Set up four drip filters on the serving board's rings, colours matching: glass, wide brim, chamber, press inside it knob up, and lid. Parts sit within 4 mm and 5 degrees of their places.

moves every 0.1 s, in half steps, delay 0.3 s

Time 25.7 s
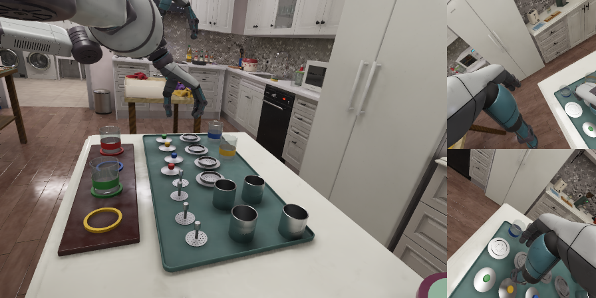C523 R474554457499600499593501536069t521513653i530602655m506603655e442482332 L455490498501600500408501461119t522514652i530370654m506370654e355513524

R581520553e494528571
R557522538e495524554
R532522521e497520528
R512516506e499510511
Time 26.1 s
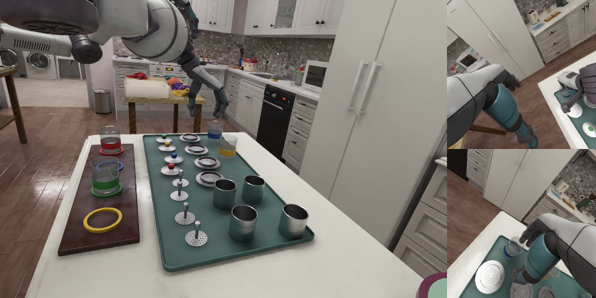C523 R493555469499600500593501536069t521513653i530602655m506603655e442486347 L455490498501600500408500461119t522514652i530370654m506370654e355514524

R504508500501500498500
hold
hold
hold
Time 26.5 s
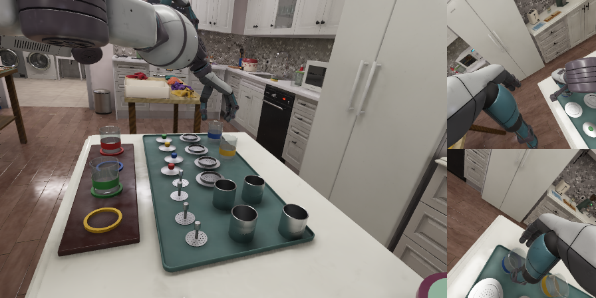C523 R501559474499600500594501535069t521513653i530602655m506603655e441490355 L455490498500600500408500461119t522514652i530370654m506370654e355514524

hold
R500512500
R500524500
R500540500
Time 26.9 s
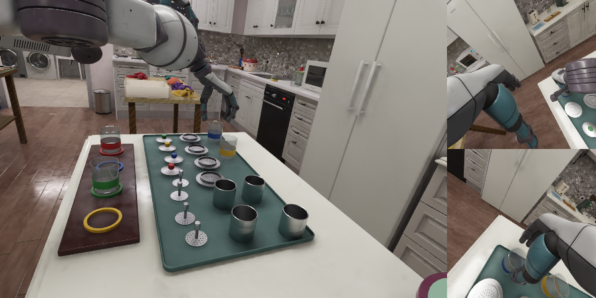C523 R501559474500600500594500535069t521513653i530602655m506603655e441490355 L455490498500600500408500461119t522514652i530370654m506370654e355514524

R500544500
R499540502
R499530502t500502500i500499500m500498500
R500518500t500505500i500495500m500494500
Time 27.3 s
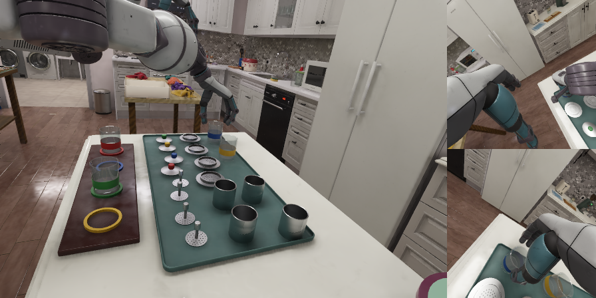C523 R501564474500600500594500535069t521513653i530602655m506603655e441493355 L455490498501600500408500461119t522514652i530370654m506370654e355514524

R500510500t500508500i500492500m500491500
Rt500511500i500489500m500489500e500496500
Rt500511500i500489500m500489500
Rt500499500i500489500m500489500
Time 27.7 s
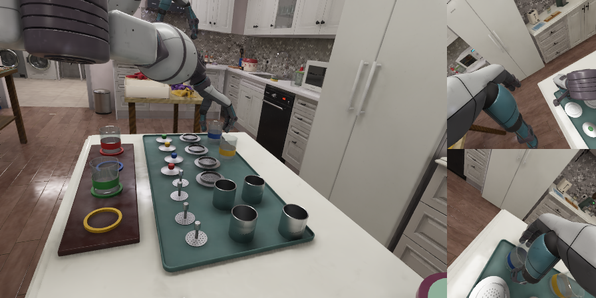C523 R501570474500600500594500535066t522515653i530601655m506601655e441497356 L455490498500600500408500461119t522514652i530370654m506370654e355514524

Rt500501499i500499499m500499499
Rt500508499i500499499m500500498
Rt501514498i500499499m500501498
hold
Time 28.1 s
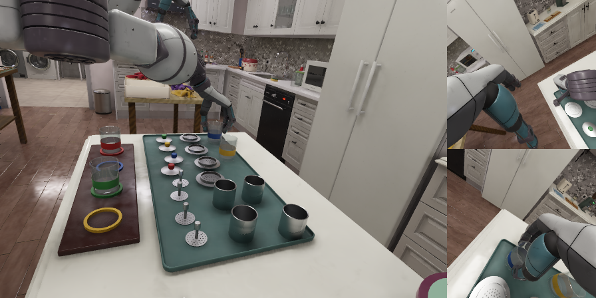C523 R501571474500600500594500535051t522520654i530591655m506591656e441496356 L455490498501600500408500461119t522514652i530370654m506370654e355514524

Rt500511499i499493499m500495499
R500496500m500494499
R498484499
R496468495
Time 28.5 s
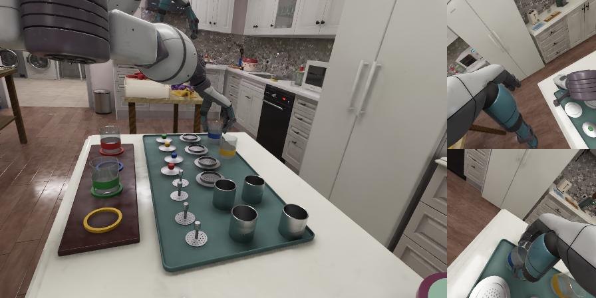C523 R501571474500600500594500535050t522522653i530592655m506593654e441496356 L455490498500600500408500461119t522514652i530370654m506370654e355514524

R479452476
R458448451e507458438
R440454428e507458416
R429468420e504464405
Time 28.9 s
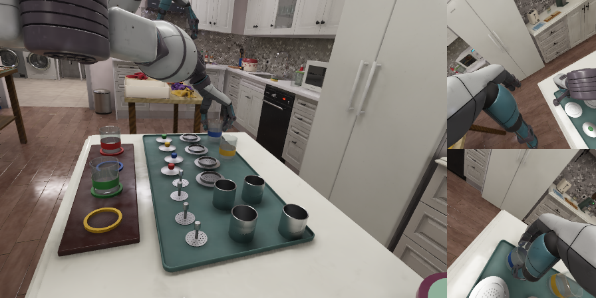C523 R501568474500600500594500535050t521522653i530591655m506592654e441495355 L455490498500600500408500461119t522514652i530370654m506370654e355514524

R425484414e501476402
R424492416e498482404
R424494416e495488410
R423496415e491490408
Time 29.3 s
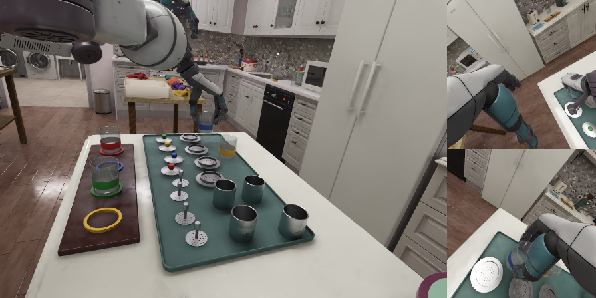C523 R490559462501600501594499535050t521522653i530591655m506592654e443487339 L455490498501600500408500461119t522514652i530370654m506370654e355514524

R421500414e489492413
R423502415e486494414
R424502416e483494415
R423508413e481498416
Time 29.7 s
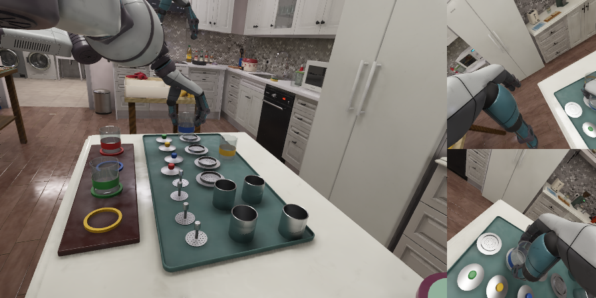C523 R475558444501600501594499535050t521522653i530591655m506592654e442485320 L455490498500600500408500461119t522514652i530370654m506370654e355514524

R423508415e479502419
R423508415e476502420
R423512415e474508424
R424510416499500502500e471510422
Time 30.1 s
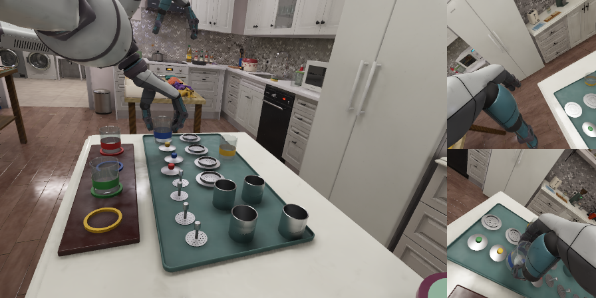C523 R459559427501600501594499535050t521522653i530591655m506592654e438484303 L455490498500600500408500461119t522514652i530370654m506370654e355514524

R427514419e470514424
R433514425e469512430
R452514446e477508452
R469518468e488508476
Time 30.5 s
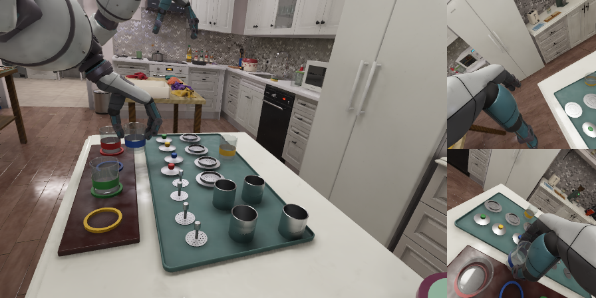C523 R443561410501600501594499535050t521522653i530591655m506592654e433486286 L455490498501600500408500461119t522514652i530370654m506370654e355514524

R487518486
hold
R500502500
hold
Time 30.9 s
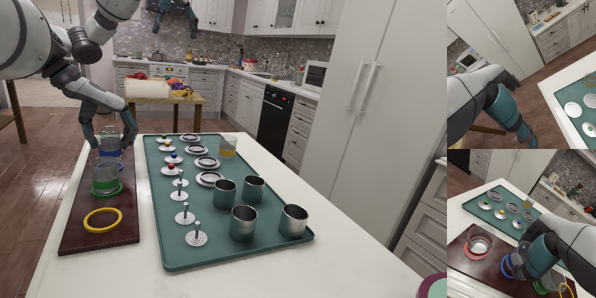C523 R433565398500600501594499535050t521521653i530591655m506592654e428489276 L455491498500600500408500461119t522514652i530370654m506370654e355515524

hold
R498504499
R497510501
R497516501
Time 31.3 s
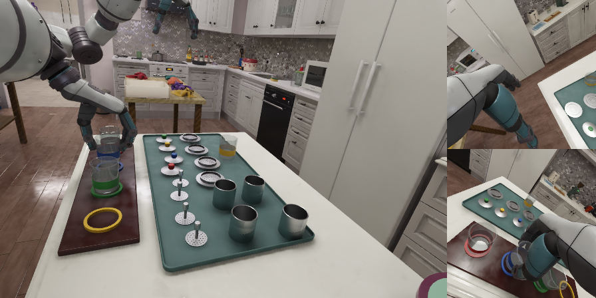C523 R433565398500600500594500535050t521522653i530591655m506592654e428489276 L455490498500600500408500461119t522514652i530370654m506370654e355514524

R500516500
R500514500
R500510500
hold
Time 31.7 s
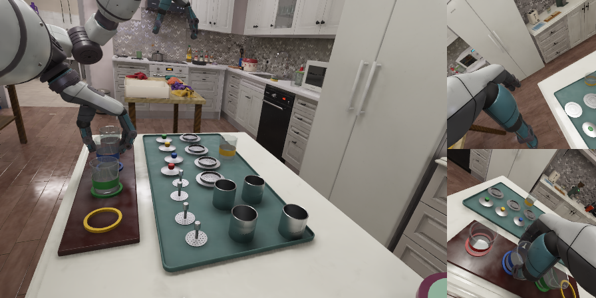C523 R432567398500600500594500535050t521522653i530591655m506592654e428490276 L455490498500600500408500461119t522514652i530370654m506370654e355514524

hold
hold
R500502500t500506500i500497500m500498500
R500504500t500501500i500499500m500499500
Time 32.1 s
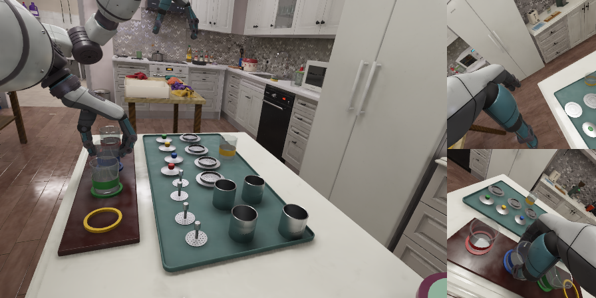C523 R432569398500600500594500535050t521522653i530591655m506592654e429491276 L455490498500600500408500461119t522514652i530370654m506370654e355514524

Rt500499500i500501500m500501500
hold
R500500500t500499500i500501500m500501500
R500496500t500499500i500501500m500501500
R500492500t500495500i500506500m500506500
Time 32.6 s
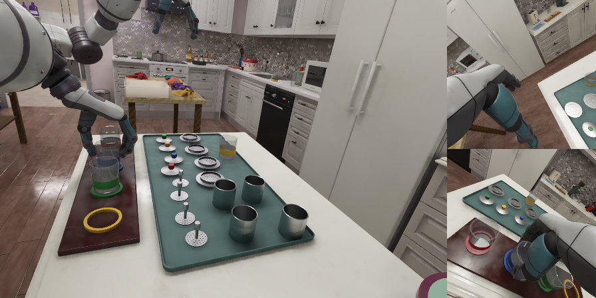C523 R432569398500600500594500535053t521520654i530593655m506594655e429491276 L455490498500600500408500461119t522514652i530370654m506370654e355514524

R500484500t500492500i500509500m500508500
R500468500t500492500i500510500m500509500e496478498
R500454500t500495500i500507500e495470497
R505444503e495466493
R514444507t500502500i500499500m500499500
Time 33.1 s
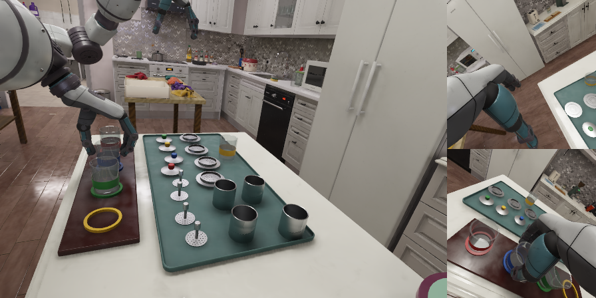C523 R432568398500600500594500535062t521516654i530598655m506599655e429491276 L455490498500600500408500461119t522514652i530370654m506370654e355514524

R544460520
R574480536
R594496544e519494537
R599498549e519492541
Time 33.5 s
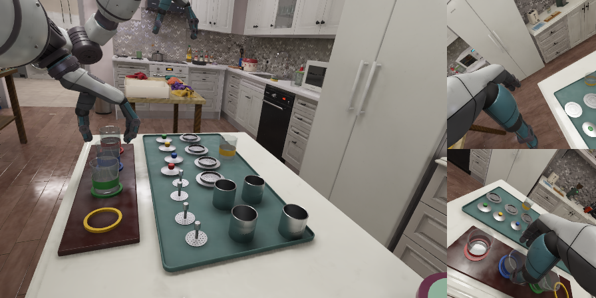C523 R433557398500600500594500535072t521511654i530604655m506604655e427485275 L455490498500600500408500461119t522514652i530370654m506370654e355514524

R599498549e520492544
R597500548e521498547
R598498546e518502548
R597500548e520504549
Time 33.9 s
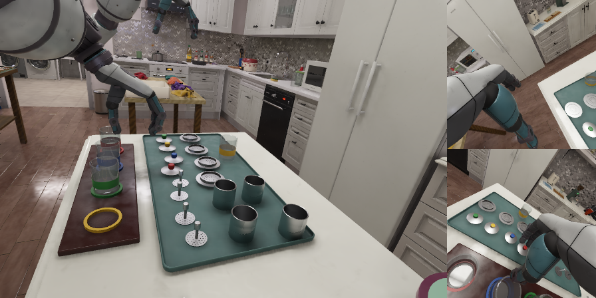C523 R450554407499600500594501535069t521513654i530602655m506603655e431483282 L455490498501600500408501461119t522514652i530370654m506370654e355514524

R599502549e520502553
R599504549e520504558
R600504547e519508559
R600504547e518510561
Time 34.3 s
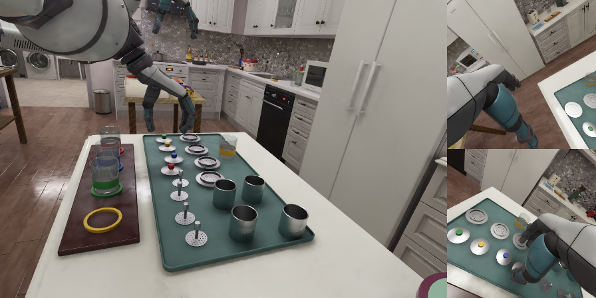C523 R470554416499600500594501535069t521513654i530602655m506603655e435483292 L455490498501600500408501461119t522514652i530370654m506370654e355514524

R599506549e517508567
R597512548
R593512546
R583518541
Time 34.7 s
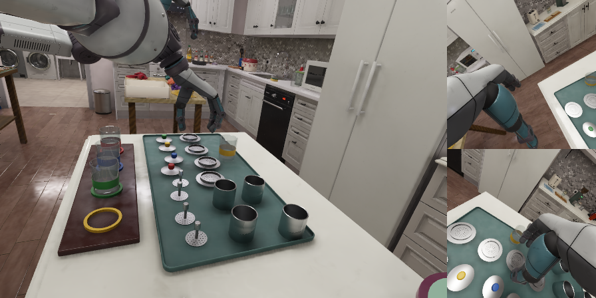C523 R490554426499600500594501535069t521513654i530602655m506603655e439483305 L455490498501600500408501461119t522514652i530370654m506370654e355513524

R558522528e507514547
R533522515e505508530
R513514505e502506510
hold
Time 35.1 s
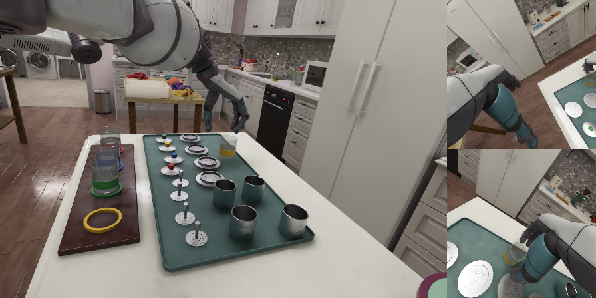C523 R509557436499600500594501535069t521513654i530602655m506603655e442487319 L455490498500600500408500461119t522514652i530370654m506370654e355513524

R501498498
hold
hold
hold
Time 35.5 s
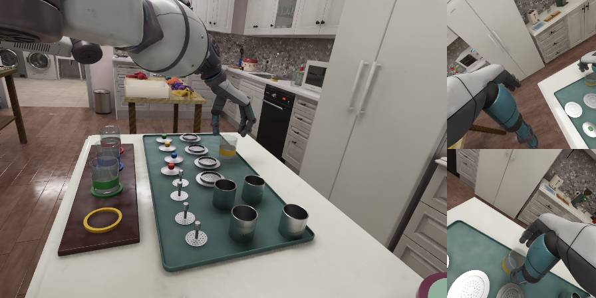C523 R513559438500600501594500535069t521513654i530602655m506603655e442488323 L455490498501600500408500461119t522514652i530370654m506370654e355514524

R500512500
R500524500
R499538502
R499544502
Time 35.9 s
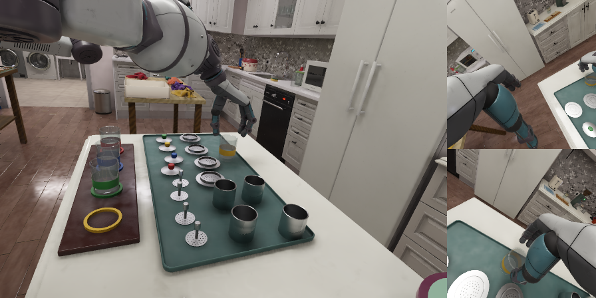C523 R513560438500600501594500535069t521513654i530602655m506602655e442488323 L455490498500600500408500461119t522514652i530370654m506370654e355514524

R500540500
R500530500t500501500i500499500m500498500
R500518500t500504500i500495500m500494500
R500510500t500508500i500492500m500491500
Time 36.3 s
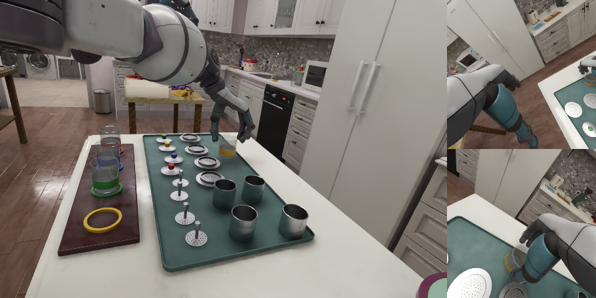C523 R513566438500600500594500535069t521513654i530602655m506603655e443492323 L455490498500600500408500461119t522514652i530370654m506370654e355514524

Rt500510500i500490500m500489500
Rt500511500i500489500m500489500
Rt500500499i500489500m500493500
Rt500502499i500499499m500499499
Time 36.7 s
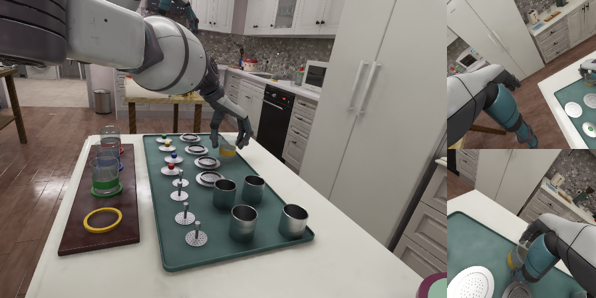C523 R513571438500600501594500535061t521517654i530598655m506597655e443495324 L455490498500600500408500461119t522514652i530370654m506370654e355514524

Rt500508499i500499499m500499499
Rt501514499i500498499m500500499
Rm500498499
Rt500512499i500492499m500494499
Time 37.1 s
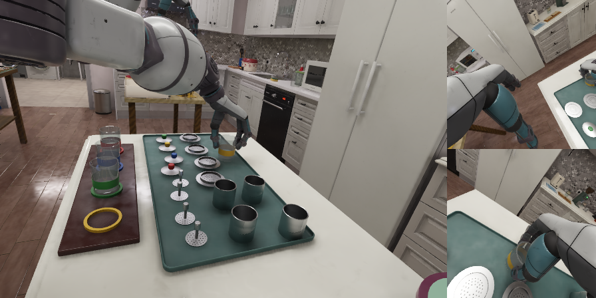C523 R513571438500600501594500535052t521517653i530590655m506590655e443495324 L455490498500600500408500461119t522514652i530370654m506370654e355514524

R500496500
R500486500e499482502
R499468497e499476497
R489440486e497466480
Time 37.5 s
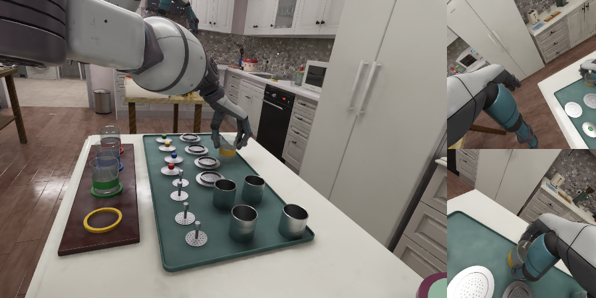C523 R513571438500600501594500535050t522522653i530592655m505593655e443495324 L455490498500600500408500461119t522514652i530370654m506370654e355514524

R476426467
R462428442
R449452420
R441472409e477480400
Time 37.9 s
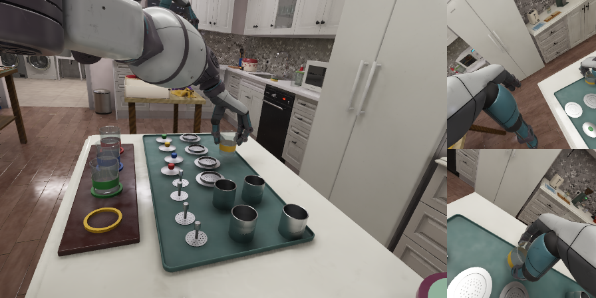C523 R513565437500600500594500535050t522521654i530591655m505591655e442491322 L455491498500600500408500461119t522514652i530370654m506370654e355514524

R438482407e470480397
R434494405
R434496405
R433506402
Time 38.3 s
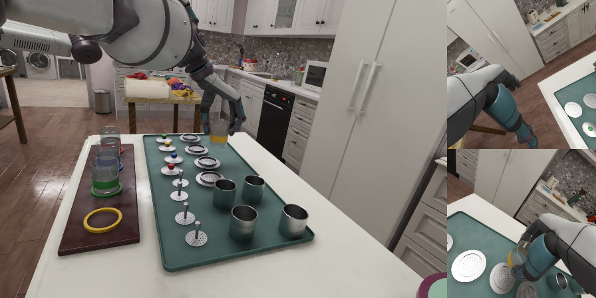C523 R503554423501600501594499535050t522521654i530591655m505591655e439485304 L455490498501600500408500461119t522514652i530370654m506370654e355514524

R437504404e454504402
R437506404e449502404
R435510403e445508406
R436508406
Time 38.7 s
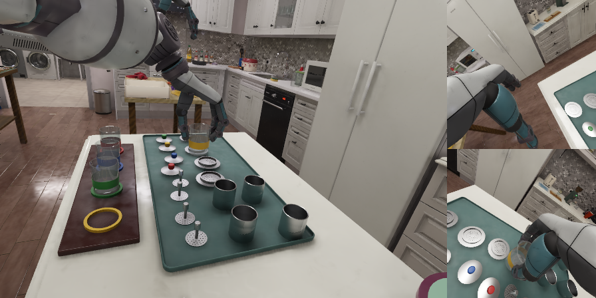C523 R490553403501600501594499535050t522521654i530591655m505591655e431485283 L455490498500600500408500461119t522514652i530370654m506370654e354513524

R437514404
R437516404
R437518404e422520412
R436518406
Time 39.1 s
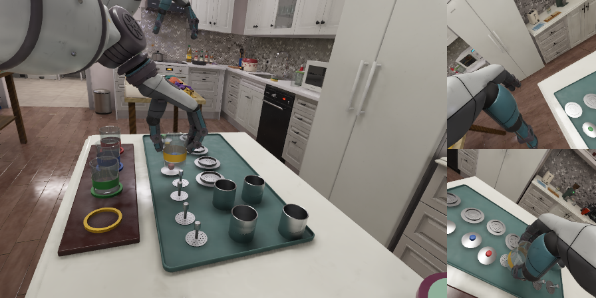C523 R477555384501600501594499535050t522521654i530591655m505591655e420487263 L455490498501600500408500461119t522514652i530370654m506370654e355514524

R438518407
R439522410
R446522418
R461520441
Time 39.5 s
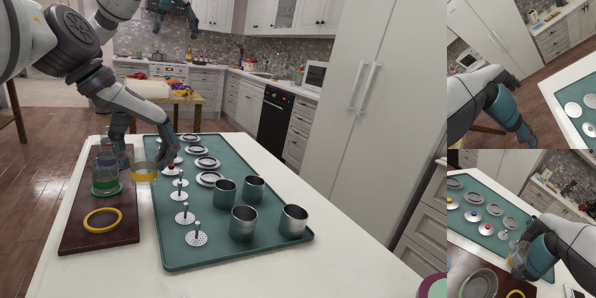C523 R464559364501600501594499535050t522521654i530591655m505591655e404492244 L455490498501600500408500461119t522514652i530370654m506370654e355514524

R477520466
R490512488
hold
R502500501497500501500
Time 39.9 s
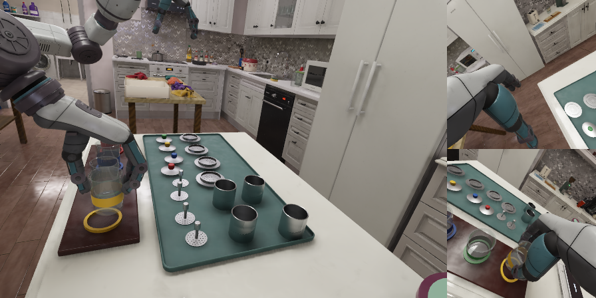C523 R453563348501600501594499535050t522521654i530591655m505591655e385498230 L455490498501600500408500461119t522514652i530370654m506370654e355514524

hold
hold
R500504500
R500508500
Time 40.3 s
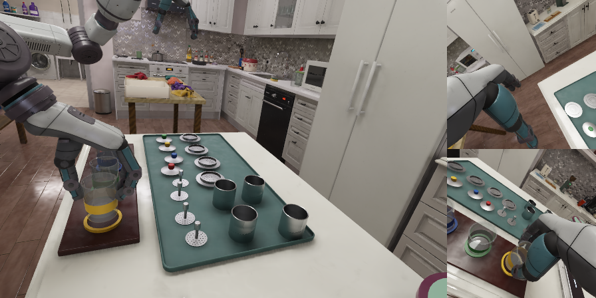C523 R452565346500600500594500535050t522521654i530591655m505591655e384499229 L455490498500600500408500461119t522514652i530370654m506370654e355514524

R500514500
R500516500
R500516500
R498510499
